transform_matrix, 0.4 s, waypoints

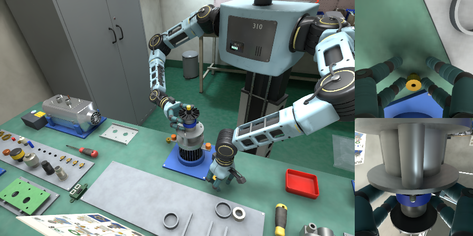R 418 -26 204, 10 99 0, -99 10 0, 50, tips 19 -32 131, 19 34 131, -19 33 131, -19 -34 131. L 438 154 22, -1 -8 -100, 99 -11 0, 32, tips 19 24 131, 19 -24 131, -19 -19 130, -19 19 131. Base. Camera 825 423 693, -49 -62 -61, -75 66 -8
right matrix: 0.000 -0.995 0.104 0.418 -0.001 0.104 0.995 -0.026 -1.000 0.000 -0.001 0.204; gripper: 0.050; thumb: 0.019 -0.032 0.131; index: 0.019 0.034 0.131; middle: -0.019 0.033 0.131; ring: -0.019 -0.034 0.131
left matrix: 0.107 0.994 -0.013 0.438 0.991 -0.108 -0.077 0.154 -0.078 -0.005 -0.997 0.022; gripper: 0.032; thumb: 0.019 0.024 0.131; index: 0.019 -0.024 0.131; middle: -0.019 -0.019 0.130; ring: -0.019 0.019 0.131
base: 0.000 0.000 0.000

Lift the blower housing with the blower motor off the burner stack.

right matrix: 0.000 -0.995 0.104 0.417 -0.001 0.104 0.995 -0.026 -1.000 0.000 -0.001 0.204; gripper: 0.026; thumb: 0.019 0.007 0.113; index: 0.019 -0.021 0.099; middle: -0.019 -0.021 0.099; ring: -0.019 0.022 0.100
left matrix: 0.107 0.994 -0.013 0.439 0.991 -0.108 -0.078 0.154 -0.078 -0.004 -0.997 0.021; gripper: 0.040; thumb: 0.019 0.028 0.131; index: 0.019 -0.028 0.131; middle: -0.019 -0.026 0.131; ring: -0.019 0.028 0.131
